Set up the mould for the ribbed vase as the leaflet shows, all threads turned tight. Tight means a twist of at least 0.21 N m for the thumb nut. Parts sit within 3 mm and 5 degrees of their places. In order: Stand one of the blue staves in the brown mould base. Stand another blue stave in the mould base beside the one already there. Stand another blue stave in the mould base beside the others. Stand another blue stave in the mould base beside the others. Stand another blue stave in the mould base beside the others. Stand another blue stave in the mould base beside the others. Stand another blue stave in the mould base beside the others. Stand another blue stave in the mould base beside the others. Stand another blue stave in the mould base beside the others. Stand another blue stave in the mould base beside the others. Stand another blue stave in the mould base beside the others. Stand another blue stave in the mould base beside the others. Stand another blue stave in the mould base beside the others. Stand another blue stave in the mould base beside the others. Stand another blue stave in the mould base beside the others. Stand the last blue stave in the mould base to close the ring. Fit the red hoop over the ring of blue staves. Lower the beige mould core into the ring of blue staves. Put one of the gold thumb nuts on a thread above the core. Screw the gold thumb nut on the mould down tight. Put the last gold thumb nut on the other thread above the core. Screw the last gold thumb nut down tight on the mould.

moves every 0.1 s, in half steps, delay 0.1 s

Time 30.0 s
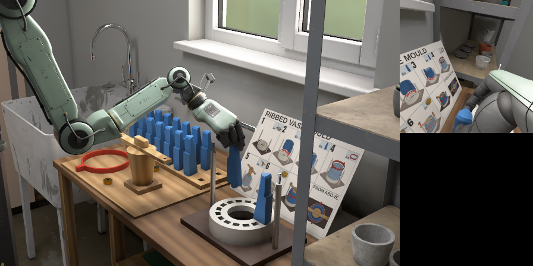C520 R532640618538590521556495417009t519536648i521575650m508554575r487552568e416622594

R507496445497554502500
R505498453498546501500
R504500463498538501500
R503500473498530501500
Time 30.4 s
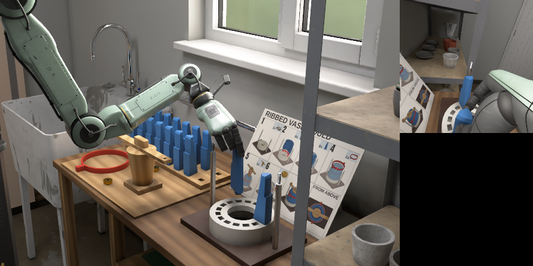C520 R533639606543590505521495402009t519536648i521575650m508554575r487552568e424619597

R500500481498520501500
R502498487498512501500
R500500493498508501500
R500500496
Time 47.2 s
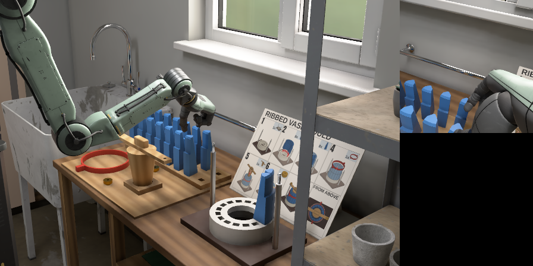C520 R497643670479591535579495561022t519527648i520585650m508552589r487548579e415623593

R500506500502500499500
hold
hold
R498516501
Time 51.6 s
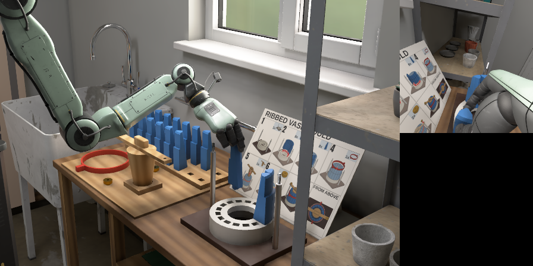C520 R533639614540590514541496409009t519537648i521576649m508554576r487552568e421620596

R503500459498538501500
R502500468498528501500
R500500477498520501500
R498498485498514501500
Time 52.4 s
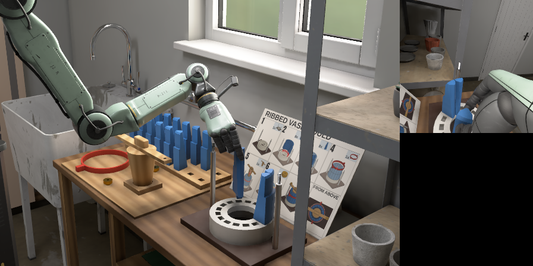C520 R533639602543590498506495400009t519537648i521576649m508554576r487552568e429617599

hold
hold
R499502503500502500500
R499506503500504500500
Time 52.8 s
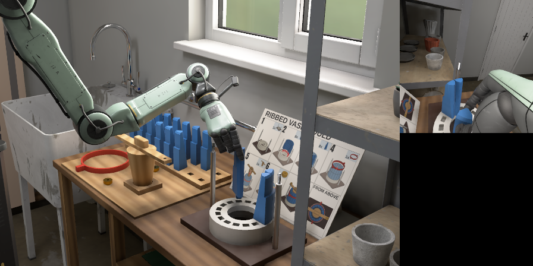C520 R533639602542591498506495400009t519537648i521576649m508554576r487552568e429617599

R501508502500504500500
R501506502
R500504500
R499506498
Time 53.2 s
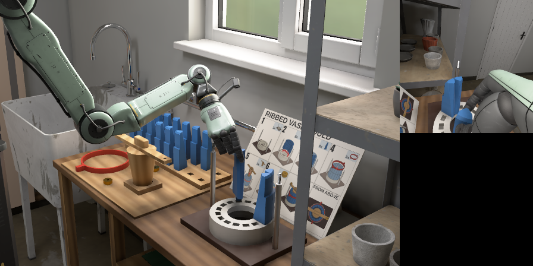C520 R534641602542590497503495400009t519537648i521576649m508554576r487552568e429616599

R499508498
R500508500
R500508500
R498508501
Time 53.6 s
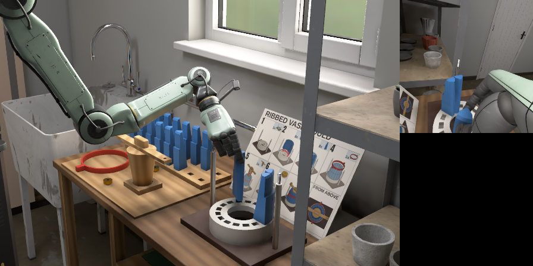C520 R534643602542591497503495400009t519537648i521576649m508554576r487552568e429616599

hold
R500500500
hold
hold
R500506500502500499500
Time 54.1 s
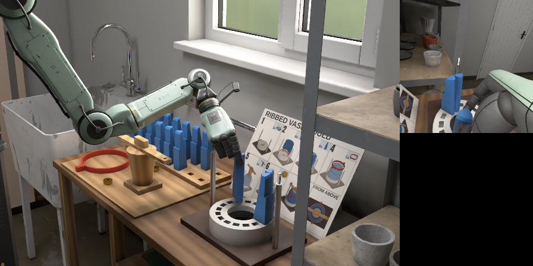C520 R534644602542591497503495400009t519537648i521576649m508554576r487552568e429617599

R500514500t502514496i502487496
R500512500t501505499i501496499
R498506501t500499500i500501500
hold
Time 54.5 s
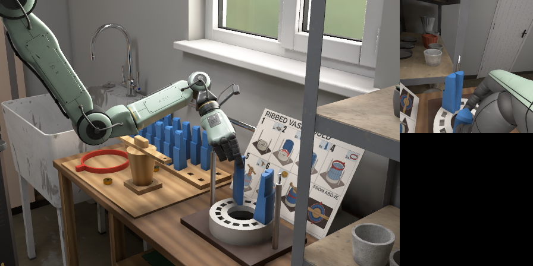C520 R534646602543590497503495400010t520536648i521577649m508554576r487552568e428617599

R500498500t500499500
R500486500t500499500i499500500
R500472500t500497500i499502500
R500464500500498500500t500493500i499506500m500499503r500499503
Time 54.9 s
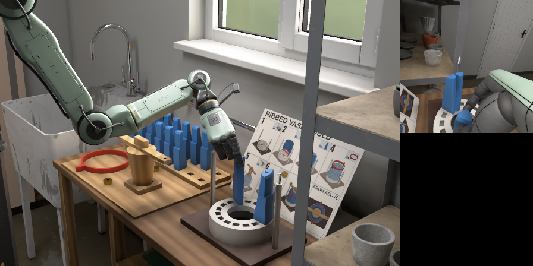C520 R534644602543590497503495400013t519534648i520578650m508554576r487552568e428617599

R500464500500496500500m500499504r500499506
R499464498499488503500m500500507r500499506
R501466497500478507500m500500507r500499506
R502474496501466509500m500500504r500498505
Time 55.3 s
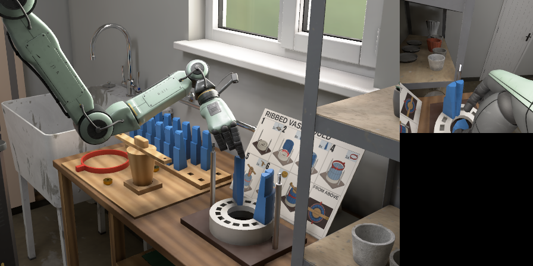C520 R534636602541591500511495401022t519528648i520584650m508553582r487550574e429616599

R502482496499456510500m500500503r500498505
R501488495495448512500m500500503
R502492496495444512500
R503494498495442512500m500500503
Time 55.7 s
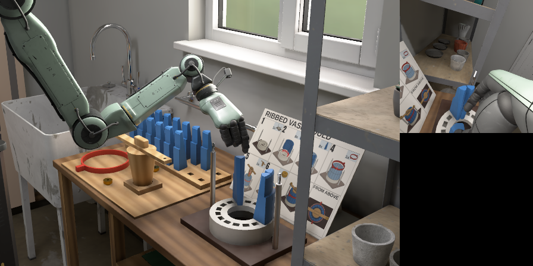C520 R534632602531594511545496411022t519528648i520585650m508553586r487548579e426618595

R503496498494442513500
R503496498491442512500
R504496500490442511500m499500501
R503496501489440509500
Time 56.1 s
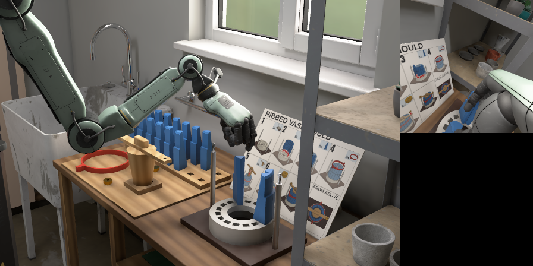C520 R534632602515598516579498439022t519528648i520584650m508553589r487548580e426619590

R503496501488440507500m500500501
R503498501487442505500
R503498501487442505500
R501498502486442504500
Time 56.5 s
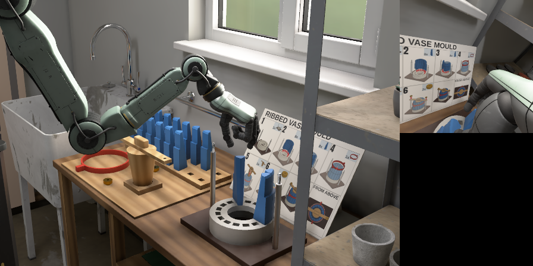C520 R534631602503599510598499480022t519528648i520584650m508553589r487548580e428619586

R499498503487442501500
R499498503487442501500
R499498503486442499500
R498498501487442498500
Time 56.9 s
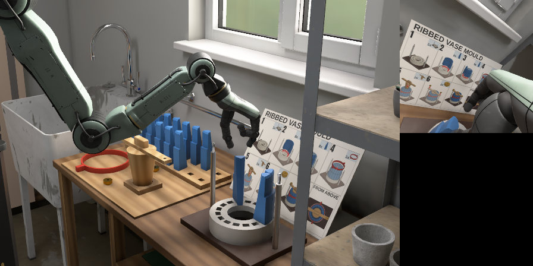C520 R534631602499600499597501525022t519528648i520584650m508553589r487548580e432617584

R498498501486442496500
R498498501487442494500
R497498502489442493500
R497498502489442493500
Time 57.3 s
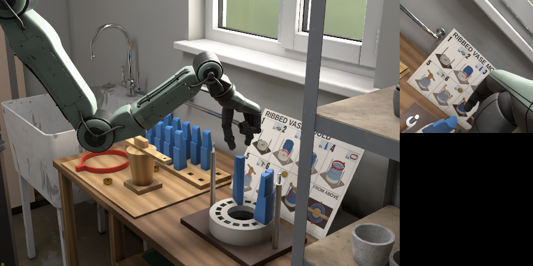C520 R534630602505599490577503564022t519528648i520584650m508553589r487548580e436615582

R497500499489442490500
R497500499491442489500
R497500499493442488500
R496500498493444488500
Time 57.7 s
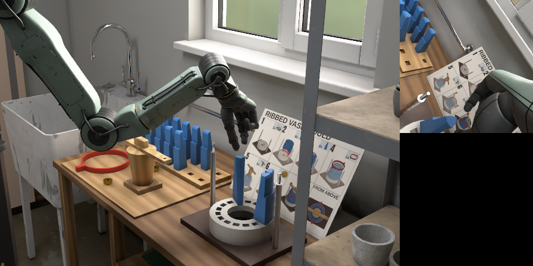C520 R534630602519597487541504591022t519528648i520584650m508553589r487548580e439614580

R495504499496446489500
R496508498498454489500
R498510497499462491500
R499514498499474494500
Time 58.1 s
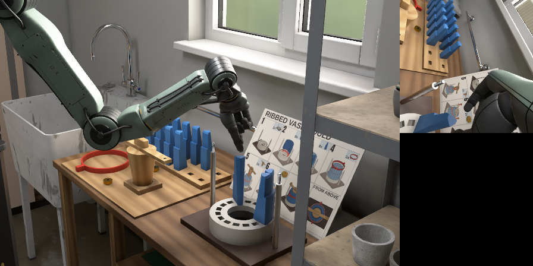C520 R533631602532595494505505600022t519528648i520584650m508553589r487548580e441612578

R500518500498484497500
R500514500499492498500
hold
hold
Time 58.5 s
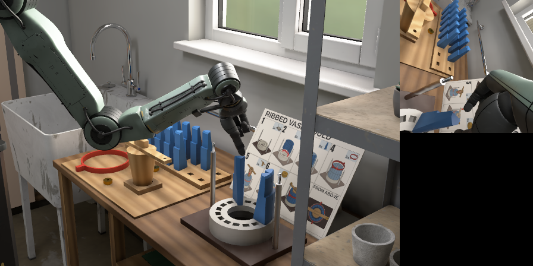C520 R534634602535594497494506600022t519528648i520584650m508553589r487548580e442612577

hold
R499516503
R500532504t500501500
R500540504t500504500i500497500
R499540503
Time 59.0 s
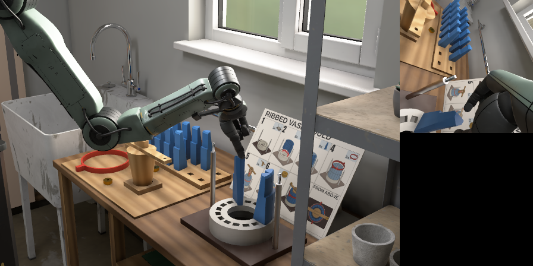C520 R534638602535594497494506600022t519528648i520584650m508553589r487548580e441612577

R498536501t500503500i500497500
R499528498t500503500i500497500
R500514500i500497500
Rt500503500i500496500
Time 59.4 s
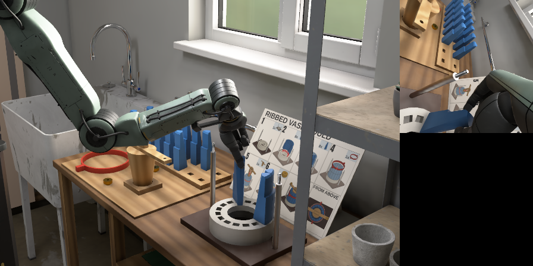C520 R534646602534594497494506600016t519532648i520581650m508553589r487548580e439614578

Rt500503500i500496500
Rt500503500i500496500
Rt500498500i500496500
Rt500503499i500497499
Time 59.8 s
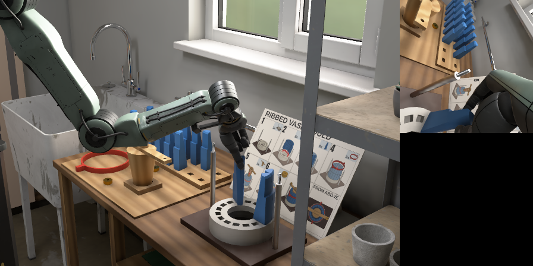C520 R534646603535594497494506600012t519534649i521577650m508553589r487548580e438614578

Rt501512497i501490497m500500497r500501497
Rt502520495i503484495m500499496r500500496
Rt502520494i503483494
R500498500i503482494m500500496r500500497
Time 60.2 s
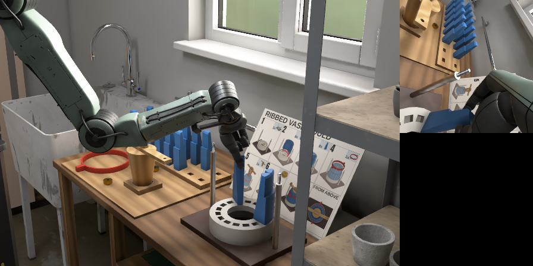C520 R534646603535594497494506600009t520536648i521576650m508552586r487549576e438614578

R500490500m500500496r500500497
R500480500m500500496r500500497
R500474500m500500496r500501497
R500470500m500500496r500501497
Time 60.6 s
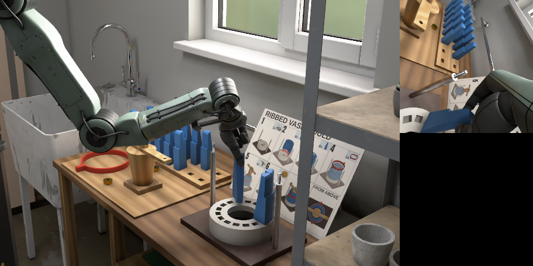C520 R534643603535594497494506600008t520536648i521576650m508552582r487548573e439614578

R502470499500504500500
R503472498500508500500m500501497r500501497
R509482495500518500500
R514492492500530500500
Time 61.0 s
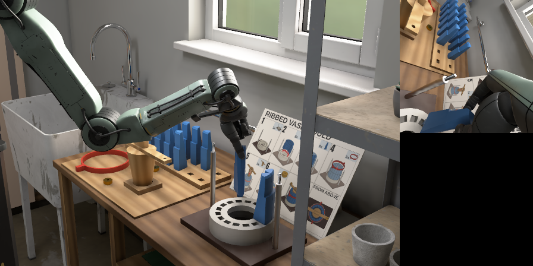C520 R534637602535594495499506600009t520536648i521576650m508553577r487550569e440613578

R519498489500542500500m500501499r500502499
R524500486500552500500
R528500484500556500500
R528502484499558498500
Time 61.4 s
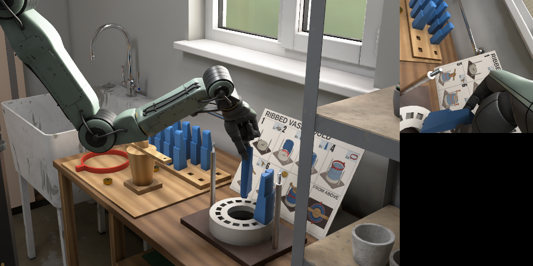C520 R539637599530594484532506594009t520536648i521576650m508554576r487552568e438614579

R528504484499558498500
R530502484499558498500
R531502482499560498500
R529502483499558498500
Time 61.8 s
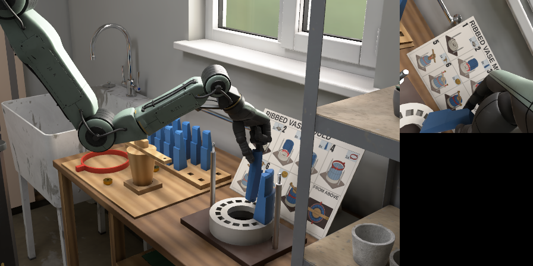C520 R545638594520594473570506571009t520536648i521576650m508554576r487552568e437615581

R529502483499556498500
R528502484499552498500
R522502487499544498500
R517500490499536498500
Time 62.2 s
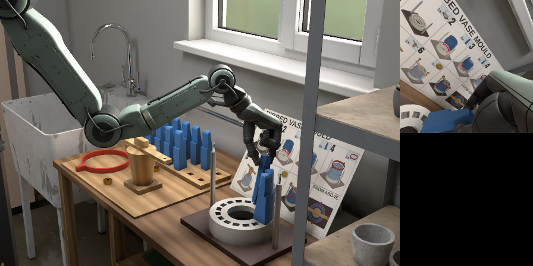C520 R551639590508594467593506537009t520536648i521576650m508554576r487552568e440613585

R514500492499528498500
R510500494497518499500
R505500497497512499500
R503500498500508500500
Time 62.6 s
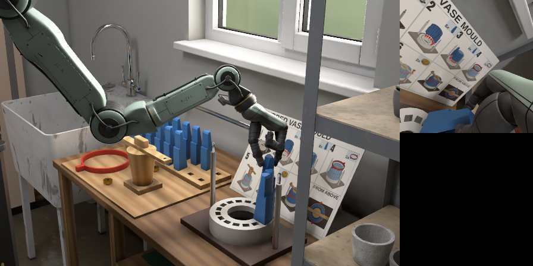C520 R553639588501594465598506519009t520536648i521576650m508554576r487552568e443611587

hold
hold
hold
R500500496499504498500
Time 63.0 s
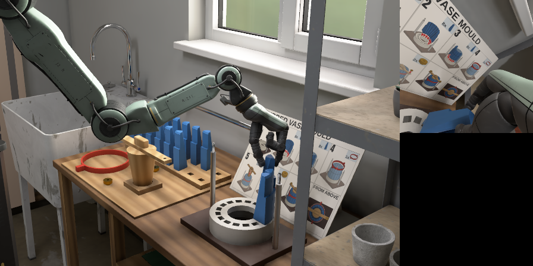C520 R553639588501594466598505517009t520536648i521576650m508554576r487552568e444610587

R499500494499508498500
R499502494499510498500
R500502496499510498500
R501502495497510499500
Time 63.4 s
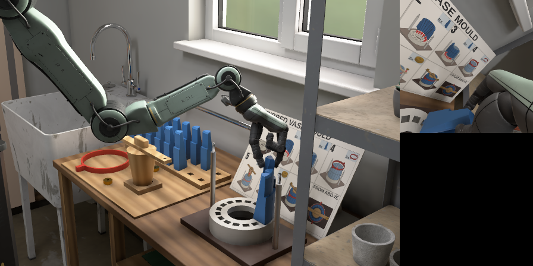C520 R553640587500594465599504511009t520536648i521576650m508554576r487552568e443610588

R501500495497510499500
R501502497
R498506501
R498508501
